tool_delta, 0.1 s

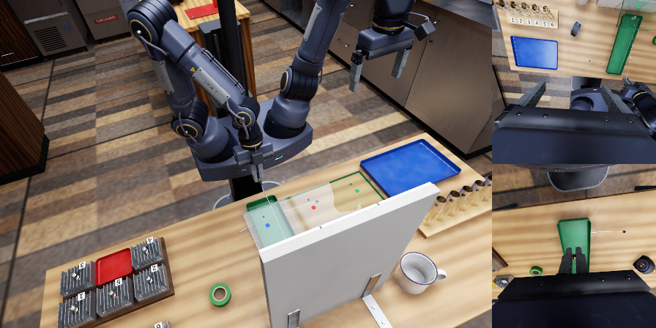R -36 703 600, 6 98 -19, 95 0 32, 7. L 271 411 636, 0 100 0, -93 0 -36, 110. Camera 1673, -8 73 68, 99 10 0

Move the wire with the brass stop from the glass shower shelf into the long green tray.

R499500507500500500493 L500500500500500500500
